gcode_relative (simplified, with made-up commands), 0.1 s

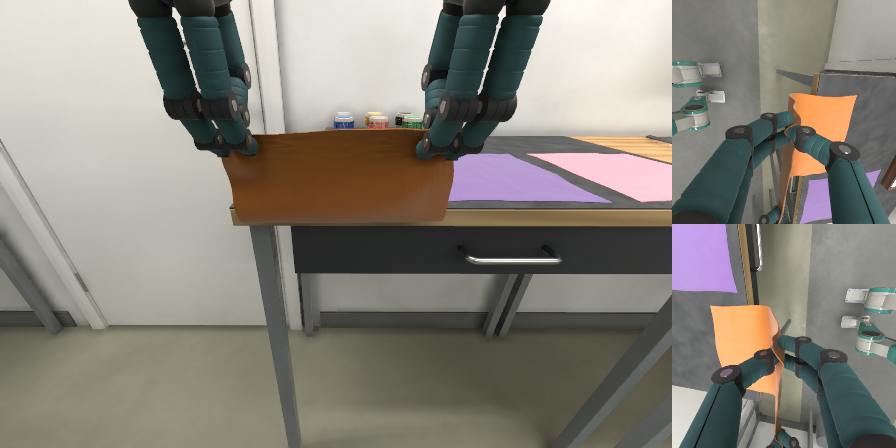R 409 -85 901, 20 1 -98, -98 -3 -20, 0, tips 0 -8 145, 12 1 146, -12 1 145. L 413 85 901, 21 -1 -98, 98 -1 21, 0, tips 0 8 143, 12 2 146, -12 2 145. Base. Head 0 29. Camera 188 0 946, 88 0 -48, 0 -100 0

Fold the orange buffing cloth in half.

T1 G91 G1 X8.9 Y-0.7 Z2.7 A0.0 B1.2 C0.0 S0.1
T2 G91 G1 X8.9 Y-0.6 Z3.4 A0.0 B1.2 C-0.1 S0.4
